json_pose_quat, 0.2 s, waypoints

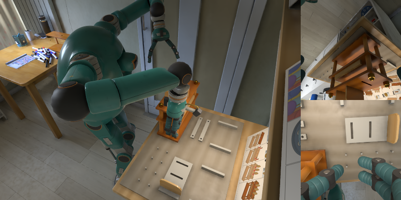R 368 -401 198, -2 -5 -100, -44 -90 5, 20, tips 0 -19 146, 12 18 147, -12 18 147. L 328 34 250, 12 -48 -87, 98 20 3, 126, tips 0 75 145, 12 -74 146, -12 -74 147. Base. Camera 323 -867 753, -6 75 -66, 100 4 -5
{"right": {"position": [0.368, -0.401, 0.198], "rotation": [0.025, 0.974, -0.226, -0.002], "gripper": 0.020, "thumb": [0.000, -0.019, 0.146], "index": [0.012, 0.018, 0.147], "middle": [-0.012, 0.018, 0.147]}, "left": {"position": [0.328, 0.034, 0.250], "rotation": [0.207, 0.615, 0.745, -0.154], "gripper": 0.126, "thumb": [0.000, 0.075, 0.145], "index": [0.012, -0.074, 0.146], "middle": [-0.012, -0.074, 0.147]}, "base": [0.000, 0.000, 0.000]}

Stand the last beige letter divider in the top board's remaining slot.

{"right": {"position": [0.352, -0.501, 0.138], "rotation": [0.040, 0.972, -0.230, -0.001], "middle": [-0.012, 0.018, 0.146]}, "left": {"position": [0.327, 0.033, 0.250], "rotation": [0.208, 0.613, 0.746, -0.153], "thumb": [0.000, 0.076, 0.145], "index": [0.012, -0.073, 0.147]}}
